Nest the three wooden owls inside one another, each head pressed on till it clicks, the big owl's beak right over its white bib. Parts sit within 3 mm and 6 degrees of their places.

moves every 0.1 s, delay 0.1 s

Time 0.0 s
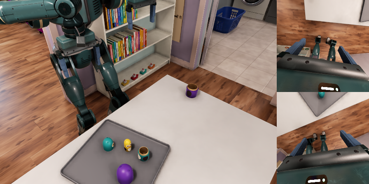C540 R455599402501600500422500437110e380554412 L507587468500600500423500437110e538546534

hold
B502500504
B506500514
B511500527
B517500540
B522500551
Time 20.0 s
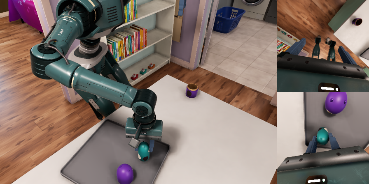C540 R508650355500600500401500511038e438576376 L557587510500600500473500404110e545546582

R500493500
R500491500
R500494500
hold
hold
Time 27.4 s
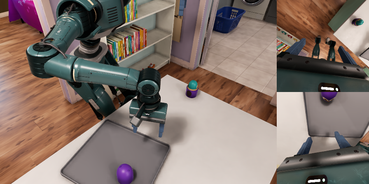C540 R508638358501600501403500523076e435574376 L557587510500600500473500404110e545546582

R471502459
R473503463500501500500
R477505467
R481507473
R487509481
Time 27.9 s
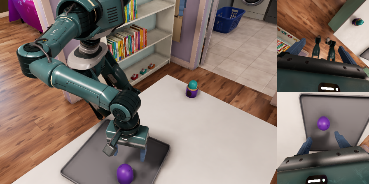C540 R494641338500600501403500524076e430574377 L557587510500600500473500404110e545546582

R492509489
R497507495
R499504498
hold
R500500500500501500500
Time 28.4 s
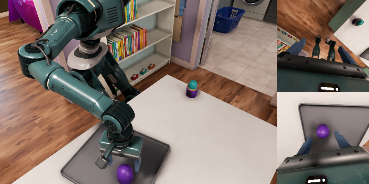C540 R492644335500600500403500524076e430575377 L557587510500600500473500404110e545546582

hold
hold
R501505501
R501511501
R500520500
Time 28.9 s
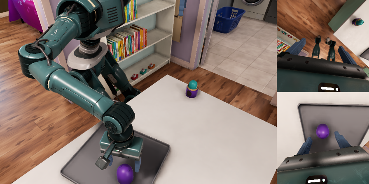C540 R492646335500600500403500525076e431575377 L557587510500600500473500404110e545546582

R500527500
R500528500
R500524500
R500516500e506500498
R500510500500500500460e505498499
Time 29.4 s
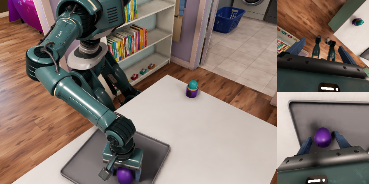C540 R492659336500600501403500525076e435577376 L557587510500600500473500404110e545546582

R501504499499500500460
R500502500500500500460
R500501500500500500460
R500500500500500500460
R500500500500500500490
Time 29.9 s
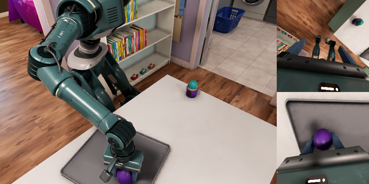C540 R492660335500600500403500525053e436577376 L557587510500600500473500404110e545546582

R500500500500500500490
R499500500500500500490
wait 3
R501495500500499500500
R502490502500498500500
R508484511500494500500
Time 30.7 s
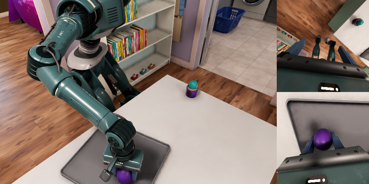C540 R492659335500600500403500524053e435576376 L557587510500600500473500404110e545546582

R515481521500490500500
R522482531500487500500
R527485538500485500500
R531488542501484500500
R531491544501484500500
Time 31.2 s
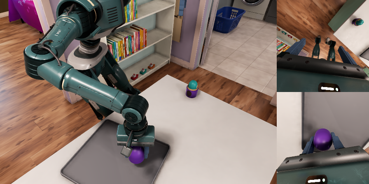C540 R505649353500600500400500498053e435575376 L557587510500600500473500404110e545546582

R531492544500484500500
R531491543500484500500
R532491544501484500500
R531492544501484500500e529496500
R531492543500484500500e531494502
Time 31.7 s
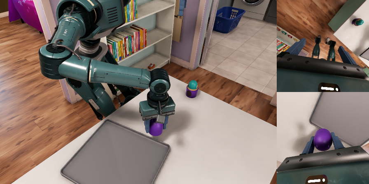C540 R522645378500600500405500468053e448574376 L557587510500600500473500404110e545546582

R531491543500484500500
R531491543501484500500
R531492544501484500500
R531492544500484500500
R531491544500484500500
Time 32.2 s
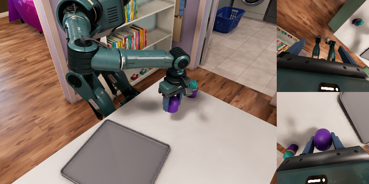C540 R539640402499600500420500440053e468573380 L557587510500600500473500404110e545546582

R531491543500484499500e539495517
R531492543501484499500e539493520
R531492543501484500500e539496523
R531492543500484500500
R529494540500485499500
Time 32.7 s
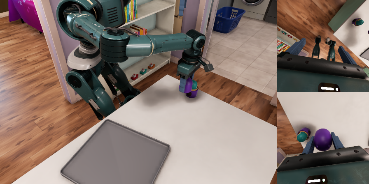C540 R556635427499600500442500419053e490570392 L557587510500600500473500404110e545546582

R526497536500487499500
R521500530500489500500
R516504523500492500500
R510506513501495499500
R504507506501496499500
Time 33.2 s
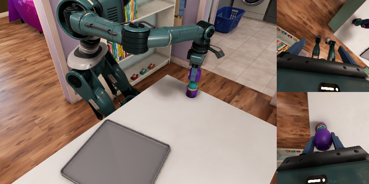C540 R566636441500600500458500409053e502572403 L557587510500600500473500404110e545546582

R501504501500498500500
R500501500
R500500500
hold
hold
R500504500
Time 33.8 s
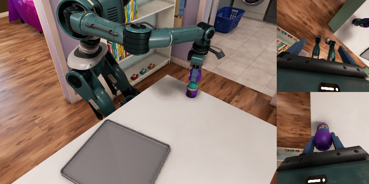C540 R567637442500600500460500408053e502572404 L557587510500600500473500404110e545546582

R500510500
R500518500
R500523500
R499521500
R500516500
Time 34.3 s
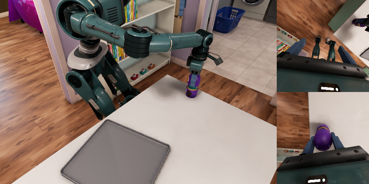C540 R567645442500600500460500408053e502576404 L557587510500600500473500404110e545546582

R500512500
R500510500
R499511500
R499515500
R500515500
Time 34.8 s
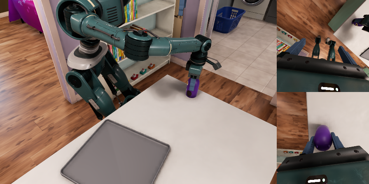C540 R567650442500600500460500408053e503579405 L557587510500600500473500404110e545546582

R499517500
hold
R499515500
R499507500
R499498500
R499494500
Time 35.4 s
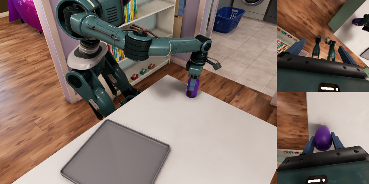C540 R567650442500600500460500408053e503579405 L557587510500600500473500404110e545546582

R500491500
hold
hold
hold
hold
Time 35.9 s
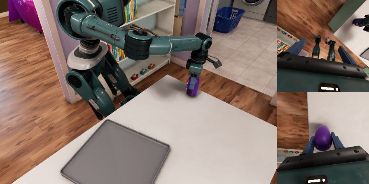C540 R567648442500600500460500408053e502578405 L557587510500600500473500404110e545546582

hold
R500502500
R500505500
R500506500
R500505500500500500516
R500503500
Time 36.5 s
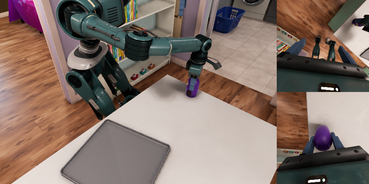C540 R567650442500600500460500408056e503579405 L557587510500600500473500404110e545546582

hold
hold
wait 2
R500496500
R500490500
R500480500
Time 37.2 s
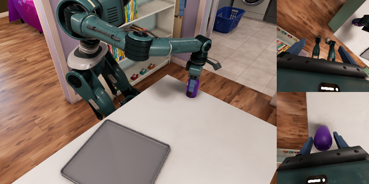C540 R567649442500600500460500408069e502578405 L557587510500600500473500404110e545546582

R500471500
R498462498e497478495 Le500500500
R493458496500500500516
R485464492
R477474487
